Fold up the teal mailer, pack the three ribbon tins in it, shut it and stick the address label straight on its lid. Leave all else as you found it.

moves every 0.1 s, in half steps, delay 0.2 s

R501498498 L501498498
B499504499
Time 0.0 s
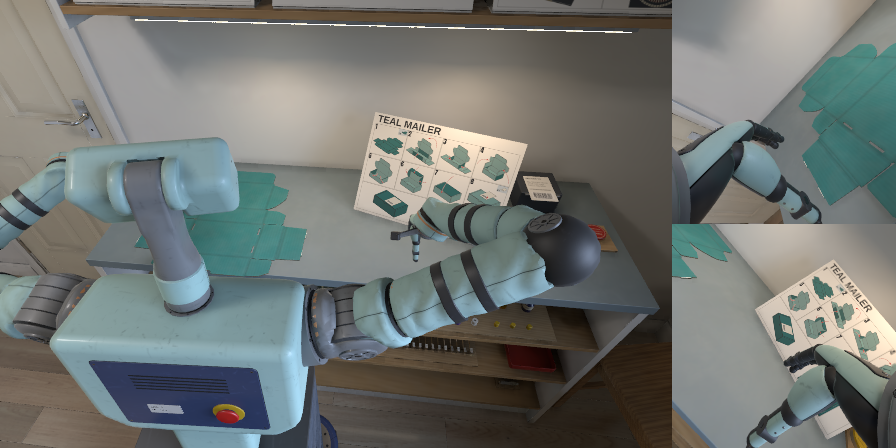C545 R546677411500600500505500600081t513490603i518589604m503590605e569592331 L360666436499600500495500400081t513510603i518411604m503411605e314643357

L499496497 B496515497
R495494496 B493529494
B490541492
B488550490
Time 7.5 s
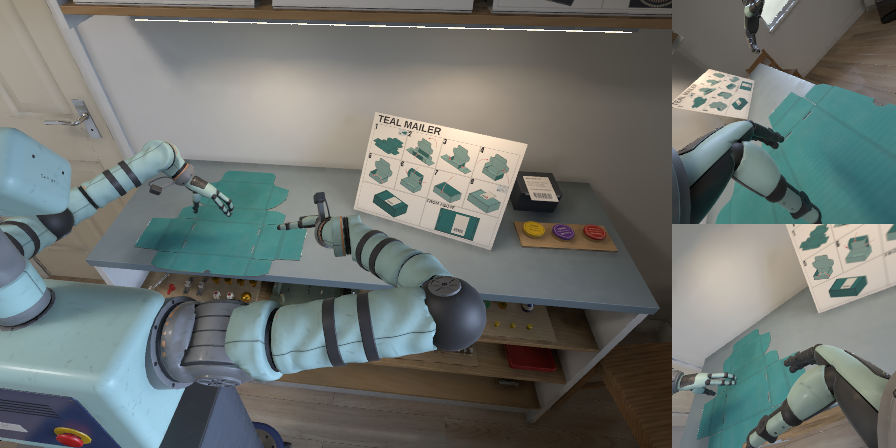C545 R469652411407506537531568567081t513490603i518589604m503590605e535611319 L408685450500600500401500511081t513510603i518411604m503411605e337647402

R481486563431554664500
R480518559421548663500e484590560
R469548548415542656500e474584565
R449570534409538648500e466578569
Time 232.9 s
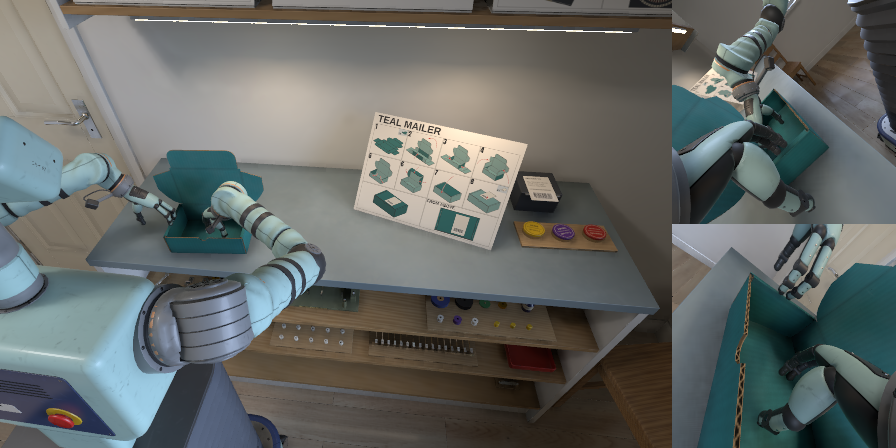C545 R410702445499600500423499564051t512507604i518569605m504573605e481661381 L372686440501600500400501499064t513500604i518423605m503424604e294646395

L486480503496492500500i500500501m500498502
L474456507491484497500
L475454510488476491500
L481470510487472489500m500501500
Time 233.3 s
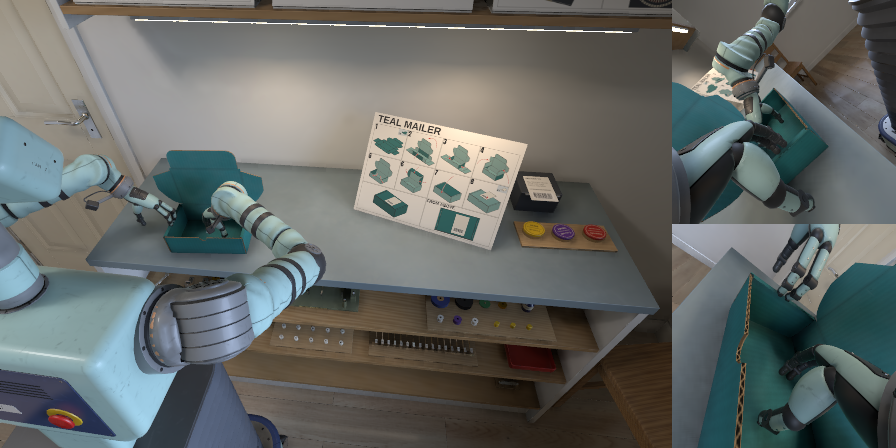C545 R410702445499600500423499563051t513507604i518569605m504573605e481661381 L370684440502600499400502494065t513500604i518422605m503422605e292644394

L485482512487468489500
L487486512487468489500
L488490510485468488500
L490490511485468488500
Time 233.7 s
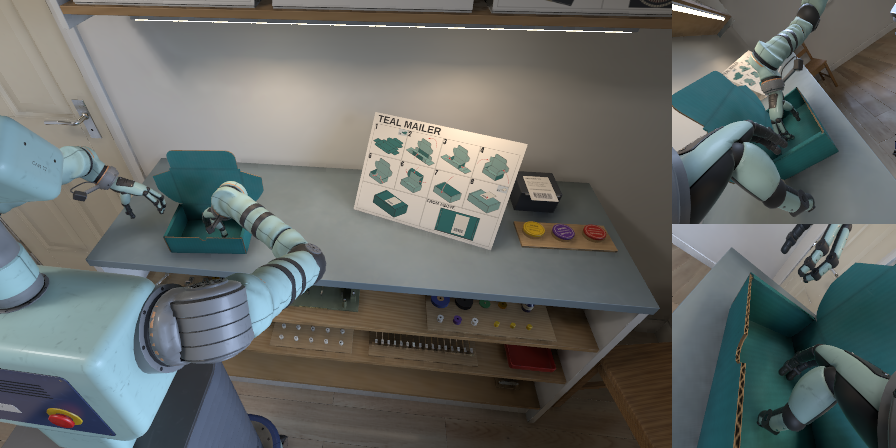C545 R410702445499600500423499563051t512507604i518569605m504573605e482661381 L366677442511599491404508472065t513500604i518423606m503422606e287642391

L490490511487468489500
L488490510487468489500
L488492508485468488500
L490492511487468489500
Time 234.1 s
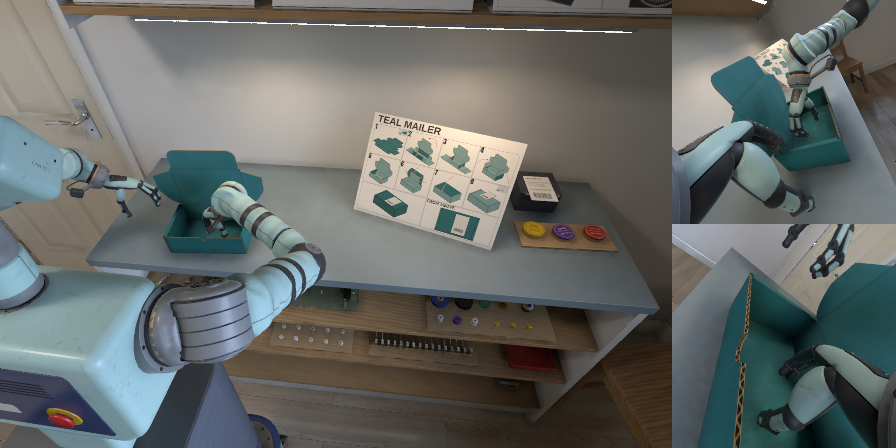C545 R410702445499600500423499563051t512507604i518569605m504573605e482661381 L364675444524596485415513449065t513500604i518423606m503422606e283641387

L490492511487468489500
L490492511485468488500
L491492512485470488500
L491492514487470489500
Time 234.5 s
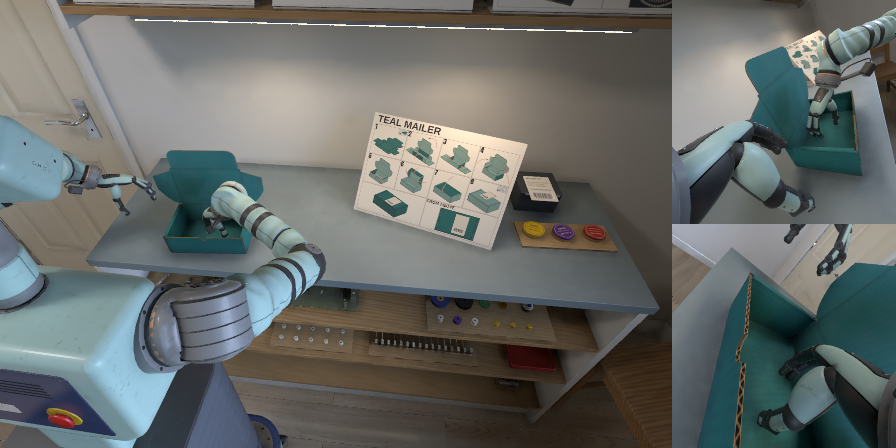C545 R410702445499600500423499563051t512507604i518569605m504573605e482661381 L361674446534592482429513431065t513500604i518423606m503422606e281640385

L490494516488468487500
L491496518488468487500
L495498524488468485500
L500500530489470483500
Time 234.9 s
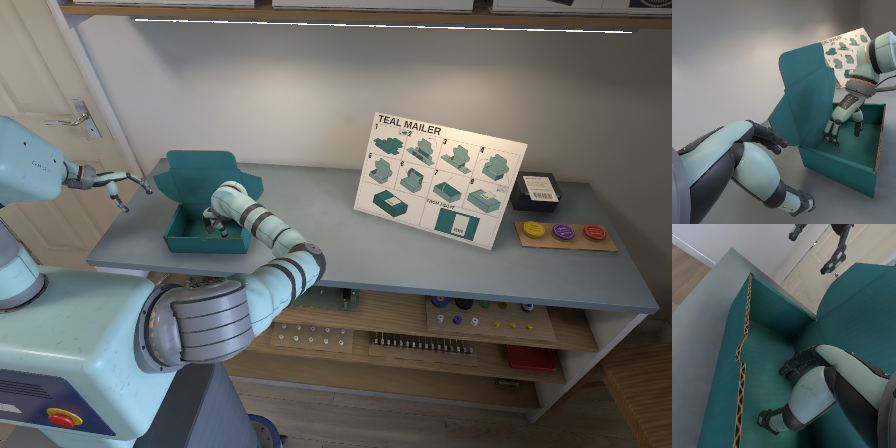C545 R410702445499600500423499563051t512507604i518569605m504573605e481661381 L359672449549585483452511413065t513500604i518423606m503422606e278638382

L501504539490470481500
L503506544491470479500
L504506546492470480500
L506506547492472480500
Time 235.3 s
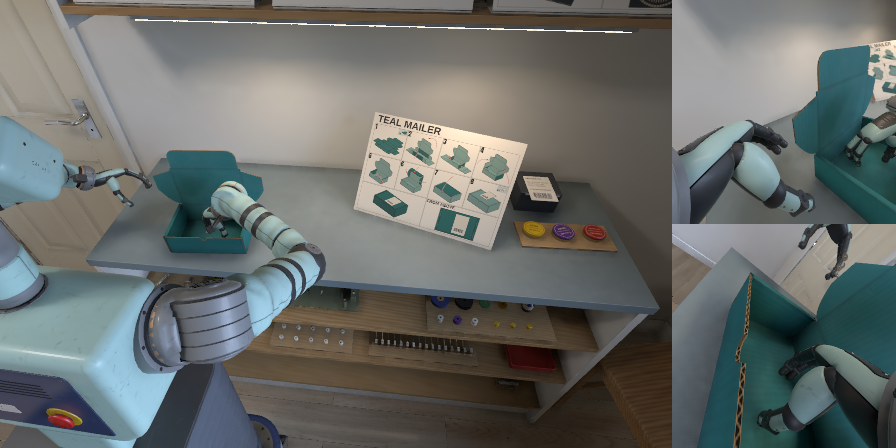C545 R410702445499600500423499564051t512507604i518569605m504573605e481661381 L359672457564577490475508404065t513500604i518423606m503422606e279640383

L506506547493472478500
L507506550492470480500
L517506557492472482500
L527506561494476483500
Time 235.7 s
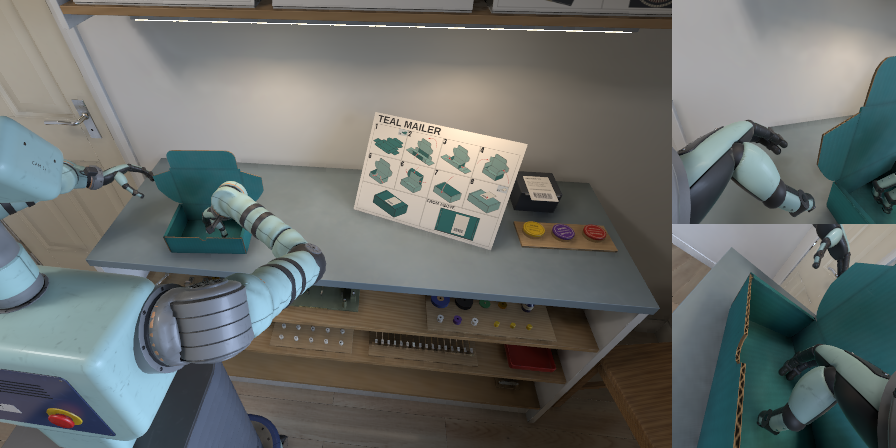C545 R410702445499600500423499563051t512507604i518569605m504573605e482661381 L360674467576565500497504400065t513500604i518423606m503422606e283645385

L521504542497486490500
hold
hold
hold
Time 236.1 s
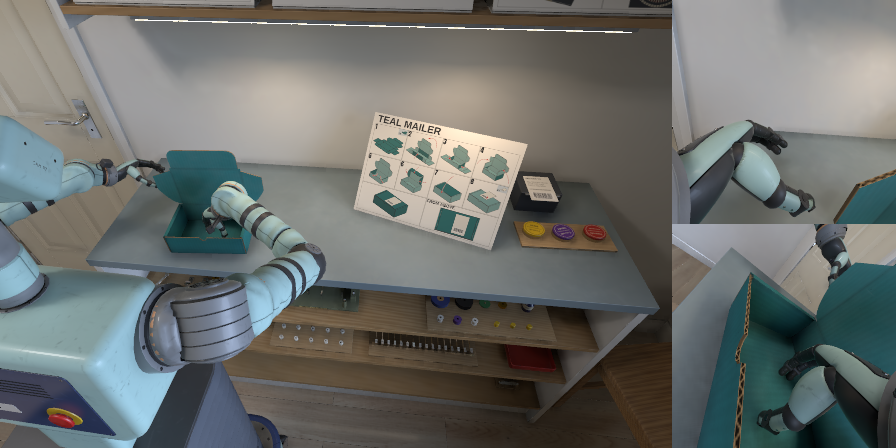C545 R410702445499600500423499563051t513507604i518569605m504573605e481661381 L364674478582557509511500401065t513500604i518423606m503422606e290649390

hold
L527498497500498500500t500495501m500502500
L548498490t500493501i500503500m500505500
L539498474502506501500
